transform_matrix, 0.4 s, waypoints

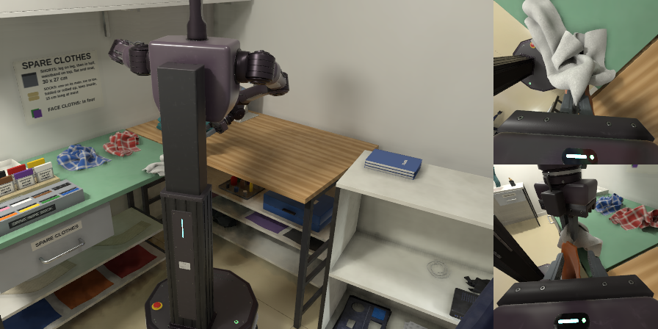R 384 113 931, -61 67 -43, 74 67 0, 46. L 312 177 912, 0 0 -100, 98 18 0, 9. Base. Camera -1353 -512 1661, 88 20 -43, 23 -97 2
right matrix: -0.290 0.738 -0.609 0.384 0.314 0.675 0.668 0.113 0.904 0.002 -0.427 0.931; gripper: 0.046
left matrix: -0.180 0.984 0.001 0.312 0.984 0.180 0.000 0.177 -0.001 0.001 -1.000 0.912; gripper: 0.009
base: 0.000 0.000 0.000

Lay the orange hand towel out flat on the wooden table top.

right matrix: -0.287 0.738 -0.611 0.344 0.317 0.675 0.666 0.148 0.904 -0.002 -0.428 0.910; gripper: 0.036
left matrix: -0.180 0.984 0.000 0.312 0.984 0.180 0.001 0.177 0.001 0.000 -1.000 0.912; gripper: 0.005
